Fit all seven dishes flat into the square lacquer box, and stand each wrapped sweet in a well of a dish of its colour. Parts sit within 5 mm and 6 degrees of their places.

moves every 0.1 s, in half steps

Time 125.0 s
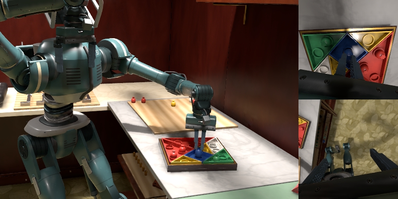C515 R439553518500600499433500426110e367515510 L546637562500600500401500517012e528590634

L502514501
L500514500
L500512500
L500508500
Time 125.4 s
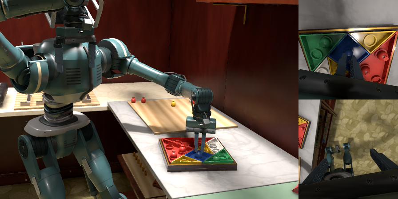C515 R439553518500600499433500426110e367515510 L547640562500600500401500517012e528591634

L500504500
L500502500
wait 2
L500502500500500500510
L500502500500500500508
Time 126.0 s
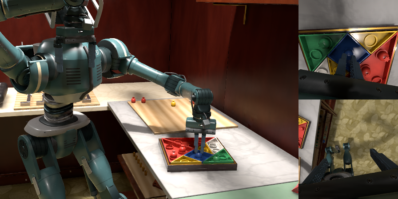C515 R439553518500600499433500426110e367515510 L546640562500600500401500517014e527591634

hold
hold
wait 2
L500488500
L499478502
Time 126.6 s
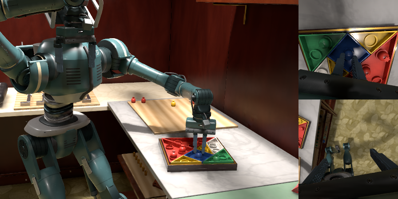C515 R439553518500600499433500426110e367515510 L546640562500600500401500517020e528591634

L500474515
L499478531
L497486558496498501500
L494496584493496502500
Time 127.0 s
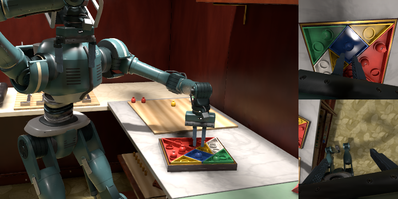C515 R439553518500600499433500426110e367515510 L546635568500600498401500516020e529590642

L492502611493494502500
L490502625493494502500
L491502636491494501500
L492500638491494503500
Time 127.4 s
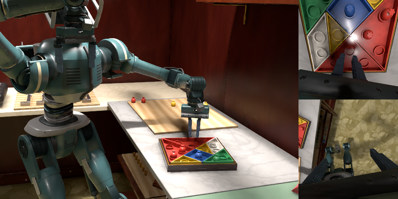C515 R439553518500600499433500426110e367515510 L544635594500600492401501512020e529589671

L490500639491494503500
L490500637491494501500
L491500636491496501500
L491500636491494501500
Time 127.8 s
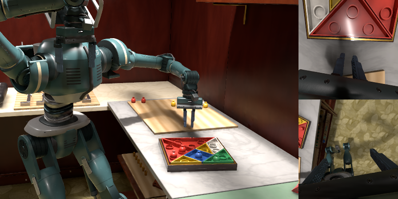C515 R439553518500600499433500426110e367515510 L542635623499599485400501508020e517574701

L492500638491494501500
L492500638491494501500
L492500638491494501500e410392547
L491500636489494501500e414420534
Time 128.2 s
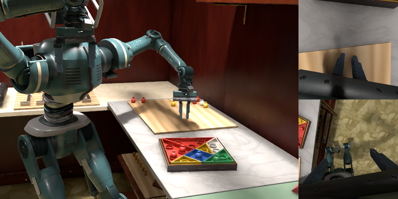C515 R439553518500600499433500426110e367515510 L539635652499598479400500504020e499547716

L492500638490494499500e416440528
L493500636492494500500
L491500634491496501500
L493502636492496500500
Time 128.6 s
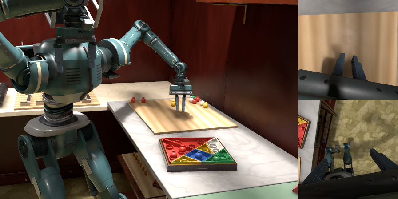C515 R439553518500600499433500426110e367515510 L537635681500596471400500499020e482538722

L491502636492496500500
L491500636492496500500
L490500637492496500500
L490502637492496500500
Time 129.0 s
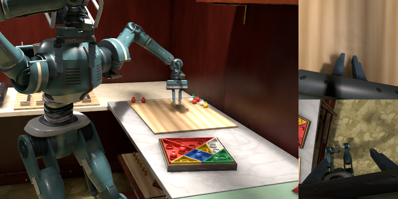C515 R439553518500600499433500426110e367515510 L535635710502594465400500495020e472542726

L490502631492496500500
L493502623492496500500
L494500599494496500500
L495500576
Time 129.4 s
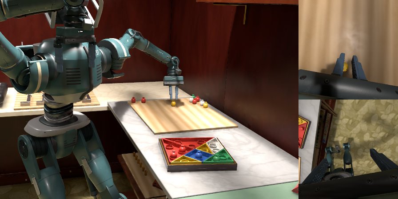C515 R439553518500600499433500426110e367515510 L533635736504591458400500492020e472551728

L498500547500498500500
L499502525500498500500
L499502510
hold
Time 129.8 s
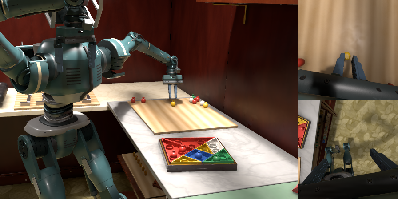C515 R439553518500600499433500426110e367515510 L533635743504591458400500491020e474553728

hold
hold
L503506497
L506514495
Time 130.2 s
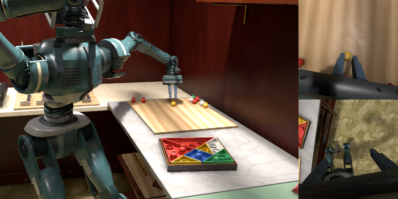C515 R439553518500600499433500426110e367515510 L533636742504591458400500491020e474554728

L505520497
L503520499
L500516500
L500510500
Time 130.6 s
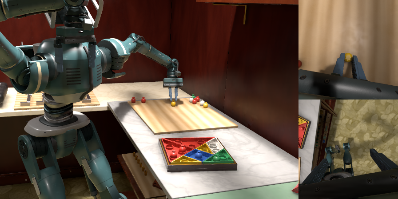C515 R439553518500600499433500426110e367515510 L533640742504591458400500491020e476556728

hold
L500502500
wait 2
L500500500500500500481
hold
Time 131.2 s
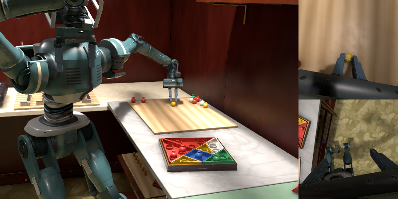C515 R439553518500600499433500426110e367515510 L533640742504591458400500491020e476556728

hold
hold
hold
hold
L500490500
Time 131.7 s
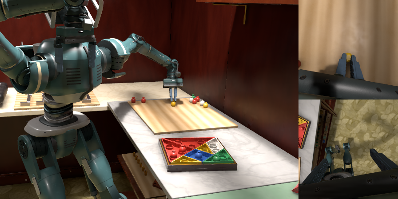C515 R439553518500600499433500426110e367515510 L533640742504591458400500491012e476556728

L500476500
L500458500
L499446497
L499450489498502499500e481478500
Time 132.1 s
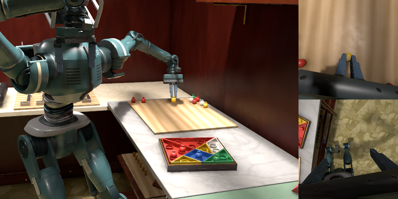C515 R439553518500600499433500426110e367515510 L534634742504591458400500491012e474552728

L499464477e481480500
L499482451497504501500e481482500
L498494426499506502500e480474498
L498498399500508500500
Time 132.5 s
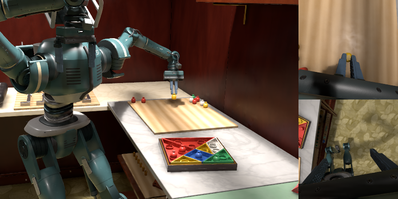C515 R439553518500600499433499426110e367515510 L533627732502591458400500494012e469547728

L498498380500510500500
L499498372500510500500
L498500365498510499500
L498500367498510499500
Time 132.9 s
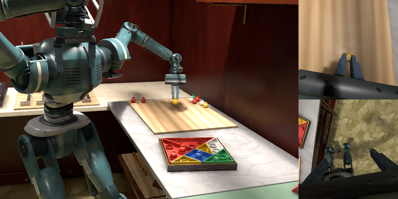C515 R439553518500600499433499426110e367515510 L533627706500591458400500501012e468540726

L496500365498512499500
L498498365499512502500
L499498363499510502500
L498500367500510500500
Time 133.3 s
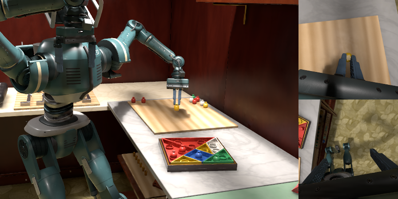C515 R439553518500600499433499426110e367515510 L533627677496591458400499509012e476538723

L496500367498510499500e559516485
L498498367498510499500e566526483
L498498367498510499500e577538476
L498500365500510500500e584554472
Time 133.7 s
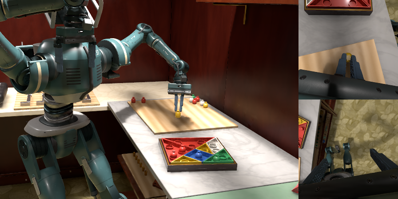C515 R439553518500600499433500426110e367515510 L533627648493591459401500517012e491543719

L496500365500510500500
L496498365500510500500
L498498367498510499500
L498500367498510499500
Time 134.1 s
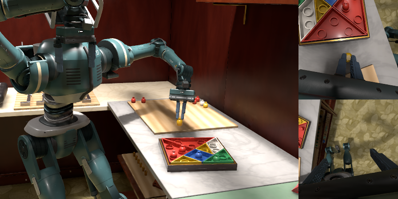C515 R439553518500600499433500426110e367515510 L532628619489591459403500525012e510563710

L498498367500510500500
L498498365500510500500e566604383
L497500363500510500500
L496500365500512500500
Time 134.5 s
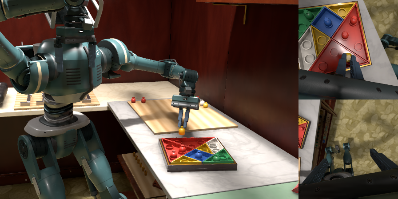C515 R439553518500600499433499426110e367515510 L532627591486591460405500532012e525585685

L495500369498512499500
L497498371498510499500
L496500379500508500500
L496504400500508500500
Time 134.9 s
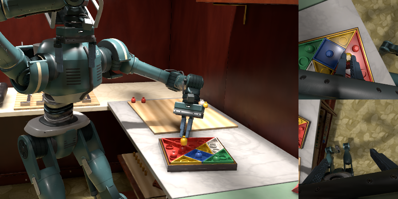C515 R439553518500600499433499426110e367515510 L532627563483591462408499539012e529592657

L499512424499506497500
L500526454
L501536477498502499500
L500534494
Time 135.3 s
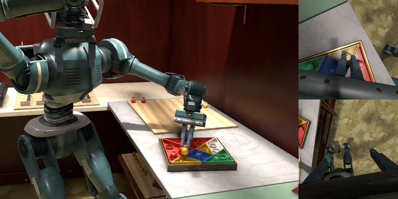C515 R439553518500600499433500426110e367515510 L532632552482591462409500542012e528594646

L501524498
L500512500
hold
hold
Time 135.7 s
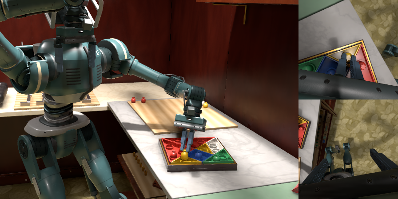C515 R439553518500600499433500426110e367515510 L532635552482591462409500542012e528596646

hold
L503508499
L505516497
L503518499
L500514500
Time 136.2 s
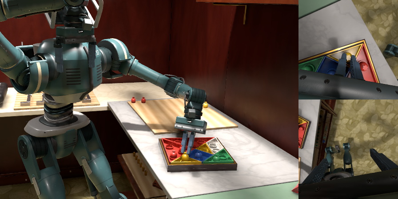C515 R439553518500600499433500426110e367515510 L532638551482591462409500542012e528596645

L500512500
L500512500
L500510500
hold
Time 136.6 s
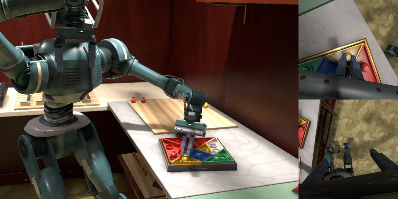C515 R439553518500600499433500426110e367515510 L532640552482591462409500542012e527597646

hold
L500502500500500500510
L500502500500500500508
hold
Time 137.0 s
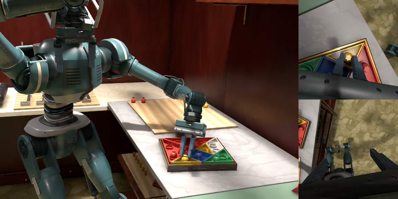C515 R439553518500600499433500426110e367515510 L532641552482591462409500542020e527597646

hold
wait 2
L500490500
L502478501
L503470509500498500500
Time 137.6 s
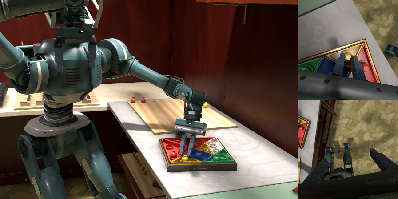C515 R439553518500600499433500426110e367515510 L532639552482591462409500542020e527597646

L505470523500494500500
L511480545500488500500
L518492571500484500500
L526500598500478500500
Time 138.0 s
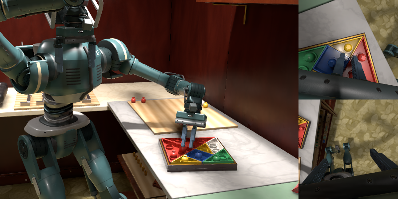C515 R439553518500600499433500426110e367515510 L534634561486591460406501535020e529595655

L532500619499472502500
L534502630499468502500
L534502630502468501500
L536502633502468501500
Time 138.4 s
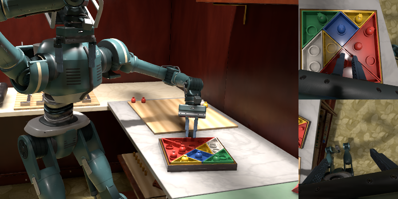C515 R439553518500600499433500426110e367515510 L541634587495591458401500513020e525589683

L536500633500468500500
L534500632500470500500
L535500635500468500500
L536500633499468502500
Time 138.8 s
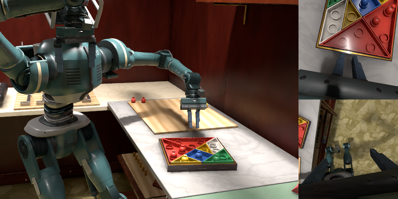C515 R439553518500600499433500426110e367515510 L548634616505590458401501490020e514570706

L536500633499468502500
L536500633502468501500
L537502635502468501500e444422531
L536502633500470500500e451444522
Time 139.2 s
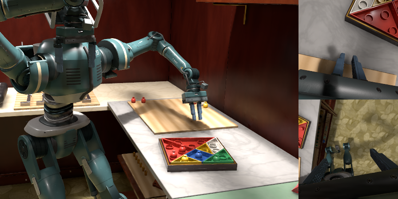C515 R439553518500600499433500426110e367515510 L555634641513591460405500469020e502549714

L536500633500468500500e454460521
L534500632500468500500e459474518
L535500635500468500500e463486518
L536502633502468501500e472498514
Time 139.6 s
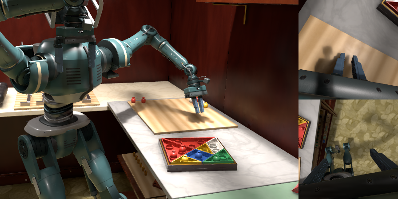C515 R439553518500600499433500426110e367515510 L563634673523590464416500445020e493543718

L536502633502468501500
L534502632500468500500
L533500634500468500500
L534500632500470500500
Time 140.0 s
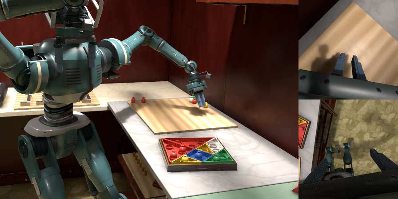C515 R439553518500600499433500426110e367515510 L570634701531590470432499427020e489545721

L534502630502468501500
L534502626502468501500
L532500619503472499500
L526500598501478498500
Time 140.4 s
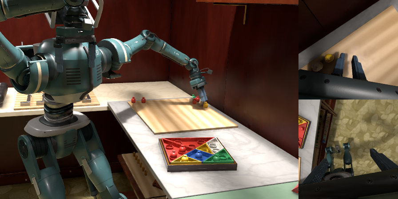C515 R439553518500600499433500426110e367515510 L577634729536591479449500414020e493551721

L519500573500482500500
L513504544502488501500
L508508521502494501500
L501508509
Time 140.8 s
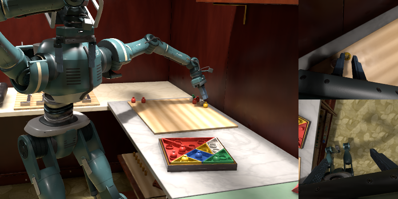C515 R439553518500600499433500426110e367515510 L580635739538591482457500410020e497556719

hold
L500500500
hold
hold
L501508498
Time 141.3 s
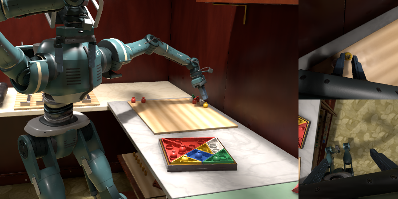C515 R439553518500600499433500426110e367515510 L580635740538591482458500409020e497556719

L501518496501498498500
L501522496
L501520498
L500514500
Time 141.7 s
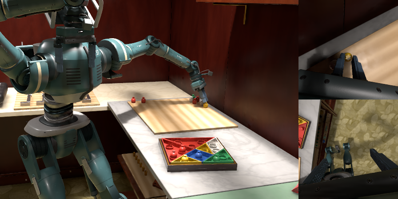C515 R439553518500600499433500426110e367515510 L580639739539590483458501409020e498557719

L500510500
L500506500
hold
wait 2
L500500500500500500481
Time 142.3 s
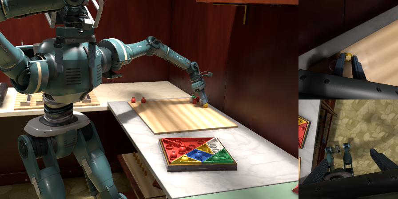C515 R439553518500600499433500426110e367515510 L580641739539590483458501409020e498558719

hold
hold
hold
hold
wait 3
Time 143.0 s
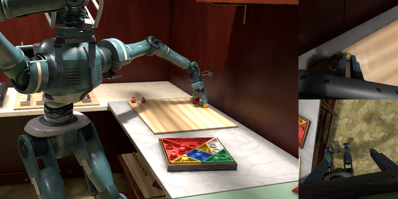C515 R439553518500600499433500426110e367515510 L580641739539590483458501409012e498558719

L500490500
L500476500
L500458500
L499446497
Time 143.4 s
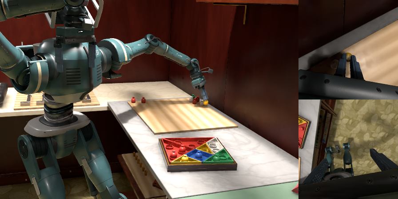C515 R439553518500600499433500426110e367515510 L580634739539590483458501409012e497555719

L497450491500504500500
L495462477497506501500
L492480451497510501500
L487492427500516500500e474480509
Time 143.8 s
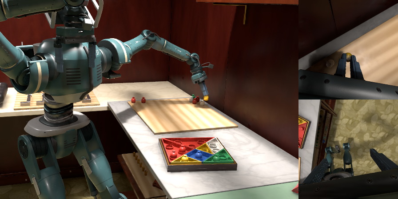C515 R439553518500600499433500426110e367515510 L579628731537591480453500412012e493550720

L483498400500524500500e477480507
L481498381500528500500e485476502
L478502371500530500500e493474496
L477500367500532500500e500480494
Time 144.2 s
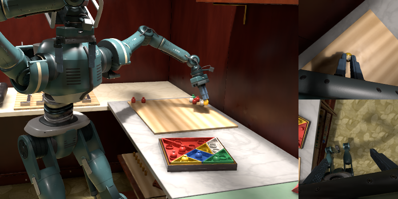C515 R439553518500600499433500426110e367515510 L575628706533591474436501423012e489545721

L477500367498532499500
L475500366497532501500
L476500364499532502500
L478500365500532500500
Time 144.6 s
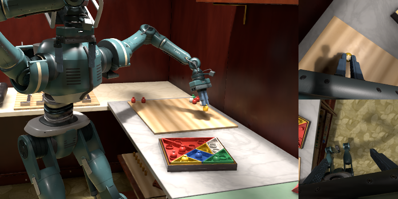C515 R439553518500600499433500426110e367515510 L570628677525591467420500440012e492543719

L478500365500530500500
L475498366498532499500
L475498366498532499500
L477500367500532500500
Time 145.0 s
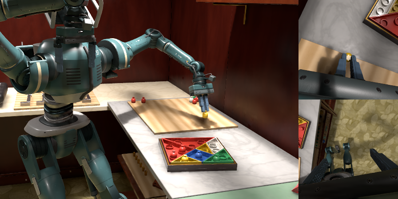C515 R439553518500600499433500426110e367515510 L565627649517591461408500461012e501547715

L477500367499530502500
L477500367499530502500
L475500366500532500500
L477498367499532497500e557612432
